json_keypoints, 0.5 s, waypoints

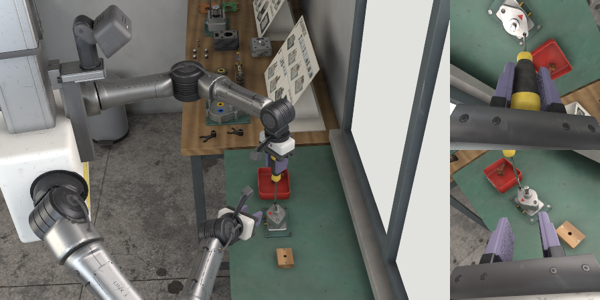R 509 -135 158, 64 64 -43, 71 -71 1, 36. L 621 4 204, 0 0 -100, -45 89 0, 29. Base. Camera 249 -1225 1280, 14 77 -62, 98 -21 -4
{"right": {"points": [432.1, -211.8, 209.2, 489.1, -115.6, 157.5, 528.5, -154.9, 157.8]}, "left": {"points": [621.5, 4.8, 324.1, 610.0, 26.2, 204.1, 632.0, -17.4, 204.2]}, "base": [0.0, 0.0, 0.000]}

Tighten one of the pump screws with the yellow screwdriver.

{"right": {"points": [432.3, -211.1, 208.5, 489.2, -114.8, 156.8, 528.7, -154.2, 157.1]}, "left": {"points": [624.9, 3.3, 320.1, 628.7, 12.9, 200.2, 621.2, -5.7, 200.1]}, "base": [0.1, 0.6, 0.000]}
